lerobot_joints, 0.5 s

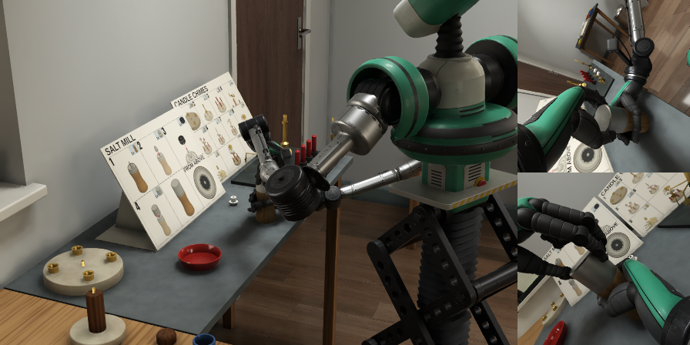R joints 33 -2 -76 63 76 19 39, 426 284 65, 2 99 -10, 100 -2 5, 0, tips 14 36 120, 20 57 122, 5 45 120, -12 51 120, -28 85 110. L joints -3 57 1 122 79 -61 -59, 424 245 134, 35 3 -94, -25 97 -6, 47, tips 16 -15 125, 24 -78 126, 5 -76 125, -10 -42 56, -22 -42 51. Torso joints 292. Base. Camera -1098 1409 899, 75 -56 -37, -60 -80 0
{"right_j1.pos": 32.8, "right_j2.pos": -1.8, "right_j3.pos": -75.6, "right_j4.pos": 62.8, "right_j5.pos": 76.2, "right_j6.pos": 18.8, "right_j7.pos": 38.7, "right_grip.pos": 0, "right_thumb_x.pos": 14.4, "right_thumb_y.pos": 36.3, "right_thumb_z.pos": 120.3, "right_index_x.pos": 19.6, "right_index_y.pos": 56.8, "right_index_z.pos": 121.8, "right_middle_x.pos": 5.1, "right_middle_y.pos": 44.7, "right_middle_z.pos": 120.1, "right_ring_x.pos": -11.7, "right_ring_y.pos": 51.2, "right_ring_z.pos": 119.8, "right_little_x.pos": -27.9, "right_little_y.pos": 85.3, "right_little_z.pos": 109.8, "left_j1.pos": -2.9, "left_j2.pos": 56.8, "left_j3.pos": 0.7, "left_j4.pos": 121.7, "left_j5.pos": 78.8, "left_j6.pos": -61.0, "left_j7.pos": -59.3, "left_grip.pos": 49, "left_thumb_x.pos": 16.0, "left_thumb_y.pos": -15.1, "left_thumb_z.pos": 124.5, "left_index_x.pos": 23.8, "left_index_y.pos": -77.7, "left_index_z.pos": 125.5, "left_middle_x.pos": 5.3, "left_middle_y.pos": -76.5, "left_middle_z.pos": 125.2, "left_ring_x.pos": -10.0, "left_ring_y.pos": -42.3, "left_ring_z.pos": 56.1, "left_little_x.pos": -21.7, "left_little_y.pos": -41.5, "left_little_z.pos": 51.4, "t1.pos": 291.5, "forward.pos": 0.0, "left.pos": 0.0, "turn_left.pos": 0.0}

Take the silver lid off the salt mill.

{"right_j1.pos": 32.8, "right_j2.pos": -1.7, "right_j3.pos": -75.3, "right_j4.pos": 63.1, "right_j5.pos": 76.4, "right_j6.pos": 18.3, "right_j7.pos": 38.2, "right_grip.pos": 0, "right_thumb_x.pos": 19.1, "right_thumb_y.pos": 66.2, "right_thumb_z.pos": 106.3, "right_index_x.pos": 19.7, "right_index_y.pos": 41.3, "right_index_z.pos": 116.4, "right_middle_x.pos": 5.1, "right_middle_y.pos": 43.2, "right_middle_z.pos": 119.2, "right_ring_x.pos": -11.5, "right_ring_y.pos": 49.4, "right_ring_z.pos": 119.1, "right_little_x.pos": -27.7, "right_little_y.pos": 86.0, "right_little_z.pos": 110.0, "left_j1.pos": -1.7, "left_j2.pos": 58.2, "left_j3.pos": 2.3, "left_j4.pos": 123.3, "left_j5.pos": 80.4, "left_j6.pos": -62.9, "left_j7.pos": -57.2, "left_grip.pos": 34, "left_thumb_x.pos": 20.1, "left_thumb_y.pos": -62.4, "left_thumb_z.pos": 107.1, "left_index_x.pos": 21.5, "left_index_y.pos": -51.2, "left_index_z.pos": 118.3, "left_middle_x.pos": 5.2, "left_middle_y.pos": -52.7, "left_middle_z.pos": 116.9, "left_ring_x.pos": -10.1, "left_ring_y.pos": -42.5, "left_ring_z.pos": 55.8, "left_little_x.pos": -21.1, "left_little_y.pos": -41.1, "left_little_z.pos": 51.9, "t1.pos": 291.6, "forward.pos": 0.0, "left.pos": 0.1, "turn_left.pos": 0.0}
